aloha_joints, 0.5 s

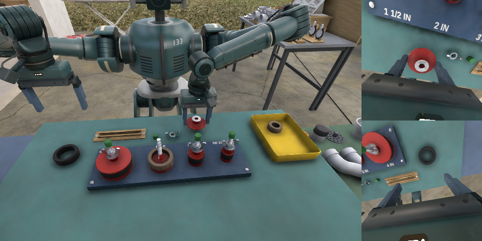R joints 121 62 -95 109 -68 106 -130, 389 -290 171, 0 0 -100, -1 -100 0, 110. L joints 123 34 -115 123 -69 72 -101, 349 106 51, 0 0 -100, 0 -100 0, 71. Torso joints 268. Base. Camera 837 -4 473, -76 8 -65, 10 99 1
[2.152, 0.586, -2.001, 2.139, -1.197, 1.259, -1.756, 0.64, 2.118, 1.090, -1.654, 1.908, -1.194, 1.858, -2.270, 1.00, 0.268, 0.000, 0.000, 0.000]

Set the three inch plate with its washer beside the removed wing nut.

[2.075, 0.569, -2.052, 2.156, -1.305, 1.191, -1.711, 0.55, 2.117, 1.091, -1.655, 1.908, -1.194, 1.858, -2.270, 1.00, 0.268, 0.000, 0.000, 0.000]
